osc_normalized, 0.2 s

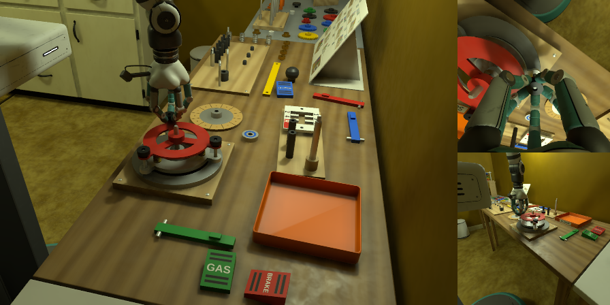R 408 229 102, 0 0 -100, 36 93 0, 23, tips 0 -20 146, 20 -9 146, 13 16 146, -8 16 145, -16 -3 145. Camera 787 -616 613, -21 80 -56, 96 27 2

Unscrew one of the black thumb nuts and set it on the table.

[-0.003, -0.001, -0.002, 0.003, -0.001, 0.614, 0.90, 0.000, 0.000, 0.000, 0.004, 0.006, 0.000, -0.007, 0.000, -0.006, 0.000, 0.000, 0.000, 0.001, -0.006, 0.003]
